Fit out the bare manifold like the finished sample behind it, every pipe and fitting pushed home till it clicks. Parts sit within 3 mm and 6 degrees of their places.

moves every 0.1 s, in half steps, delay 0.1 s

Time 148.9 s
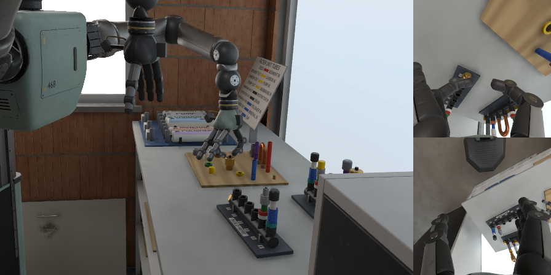C515 R464551514500600500521500598126t500425645i523574647m500574647r477574647e429465447 L519611599505599486573506568030t500524629i523397629m500477631r477398629e469520663

L472522600500482500500
L473522597502482499500
L473526595502484499500
L474532588502486499500
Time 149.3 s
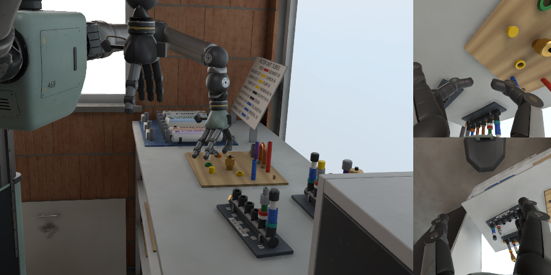C515 R464551514500600500521500598126t500425645i523574647m500574647r477574647e429465447 L513617624508599487561506579030t500524629i523397629m500477631r477398629e450526678

L478538579500488500500
L482538559500492500500
L487538538
L494528519502498499500
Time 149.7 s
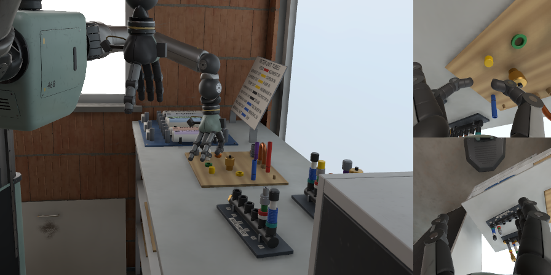C515 R464551514500600500521500598126t500425645i523574647m500574647r477574647e429465447 L509625639509599487555506583030t500524629i523397629m500477631r477398629e442529682

L496520506
L497508499
hold
L497498499
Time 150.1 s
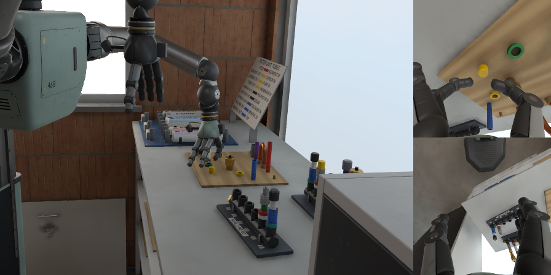C515 R464551514500600500521500598126t500425645i523574647m500574647r477574647e429465447 L508629641509599488555505584030t500524629i523397629m500477631r477398629e442529682

hold
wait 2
L499496496
L498496494
hold
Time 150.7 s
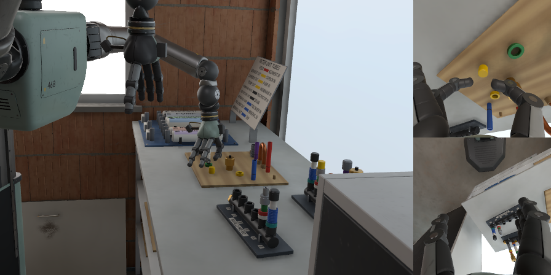C515 R464551514500600500521500598126t500425645i523574647m500574647r477574647e429465447 L509629641509599488554505584030t500524629i523397629m500477631r477398629e442529682

hold
hold
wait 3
L497510499
L497522499
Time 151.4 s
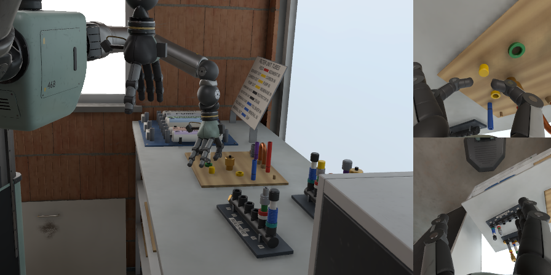C515 R464551514500600500521500598126t500425645i523574647m500574647r477574647e429465447 L509630640509599488555505584030t500524629i523397629m500477631r477398629e443529682

L497530499500502500500
Re501500502 L497534499e518498492
L497528499
L499514498
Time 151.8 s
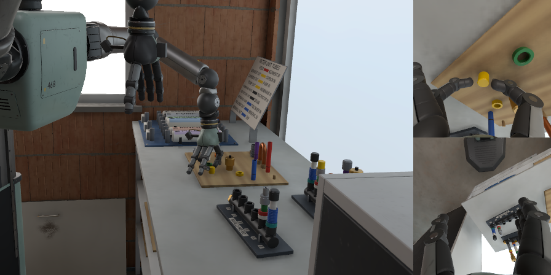C515 R464551514500600500521500598126t500425645i523574647m500574647r477574647e429465447 L509637641509599488555505583030t500524629i523397629m500477631r477398629e445530681

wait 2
L497498499
hold
L497498499
hold
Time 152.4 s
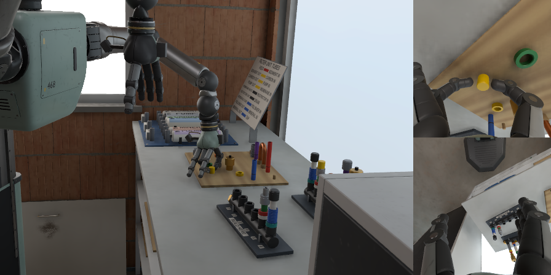C515 R464551514500600500521500598126t500425645i523574647m500574647r477574647e429465447 L508638640509599488555505583030t500524629i523397629m500477631r477398629e445530681

hold
Lt500496500m500504500
Lt500495500m500505500
Lt500495500m500505500
Lm500505500
Lt500497500m500505500
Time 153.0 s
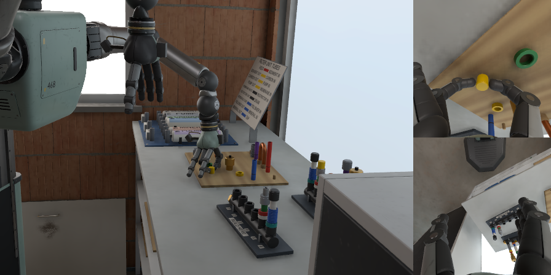C515 R464551514500600500521500598126t500425645i523574647m500574647r477574647e429465447 L508638640509599488555505583020t500520629i523397629m500482631r477398629e445530681

Lt500501500m500502500
Lt500500499i500501501m500503498r500501501
Lt500497498i500506505m500507496r500503503
Lt500495496m500509494r500505505
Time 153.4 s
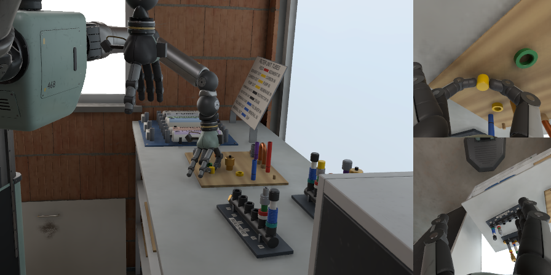C515 R464551514500600500521500598126t500425645i523574647m500574647r477574647e429465447 L508638640509599488555505583018t500520629i523399630m500485630r477398630e445530681

Lt500495497i500506505m500508496r500506505
L497490499t500493497i500506505m500509496r500506505
L497476499t500494498i500506505m500509497r500506505
L499452492i500507505r500507505
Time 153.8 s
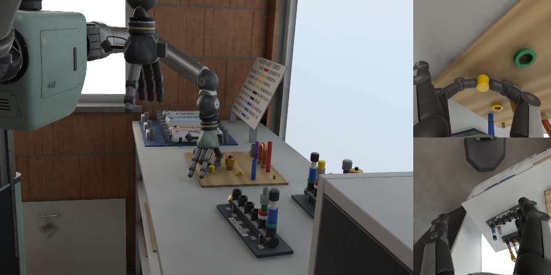C515 R464551514500600500521500598126t500425645i523574647m500574647r477574647e429465447 L508636641509599488555505583016t500519628i523406636m500485630r477405635e445529681

L502426480m500509496r500507505
L506416462500504500500
L514416441500508500500i500503502r500505503
L519432424501512502500i500504502
